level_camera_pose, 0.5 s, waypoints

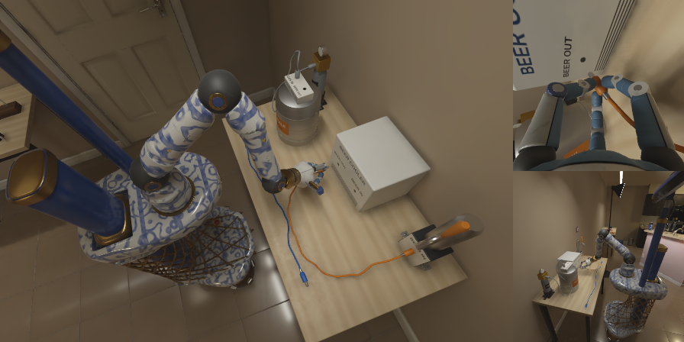R 145 847 457, 68 59 44, -65 76 -2, 13, tips 0 -13 145, 14 5 145, -15 5 145. Base. Camera 1760, -10 87 48, 99 11 0
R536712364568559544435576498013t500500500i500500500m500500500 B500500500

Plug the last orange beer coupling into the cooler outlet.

R540713365568559543436577498001t500502499i488497495m512497495
